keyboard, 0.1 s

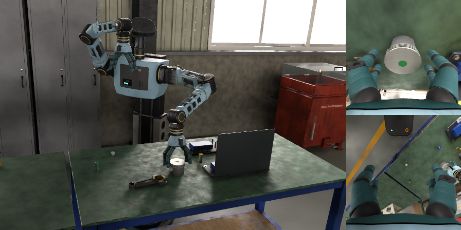R -248 306 1725, 0 100 0, 92 0 -40, 112, tips 19 -66 131, 19 66 131, -19 66 131, -19 -66 131. L 56 691 1420, 8 98 -17, 91 0 43, 98, tips 18 57 131, 19 -57 131, -19 -57 131, -19 57 131. Base. Camera 1594, 2 31 95, 100 -5 0

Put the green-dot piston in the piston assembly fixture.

L> f2 k3 e9 x1
